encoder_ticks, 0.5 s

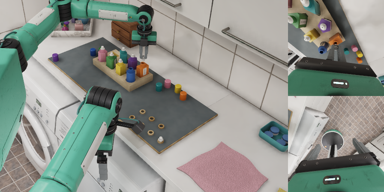R joints 112 45 -88 117 -69 98 -106, 471 -172 306, 0 0 -100, 0 -100 0, 110. L joints 99 76 -98 84 -88 90 -83, 557 604 153, 0 0 -100, 100 -1 0, 11. Torso joints 688. Base. Camera 572 -866 1101, 0 78 -63, 100 3 3
3317,2560,1042,3380,1266,3161,839,110,3169,2914,928,3006,1046,3072,1107,11,688,0,0,2048

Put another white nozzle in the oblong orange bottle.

3317,2561,1042,3380,1266,3160,839,110,3140,2921,924,3012,1045,3028,1106,0,688,0,0,2048
